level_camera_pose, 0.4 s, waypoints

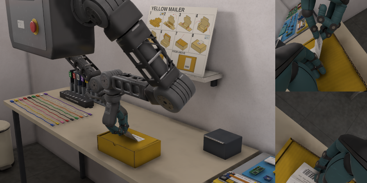R -67 552 1303, 43 79 43, -57 61 -55, 0, tips 16 40 124, 24 50 125, 8 50 125, -10 43 56. L -98 596 1394, 0 100 0, -77 0 64, 37, tips 15 -21 124, 24 -73 125, 6 -72 125, -10 -40 66. Base. Camera 1440, 0 29 96, 100 1 0
R483638576543579543443561445000t500500500i500500500m500500500r500500500 L476649599500600500423500564037t500500500i500500500m500500500r500500500 B500500500

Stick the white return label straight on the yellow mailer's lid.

R485633577543579543443561445001t502517493i498492496m498491495 L475650599500600500424500565043t499501501i500500501m500493502r500500501
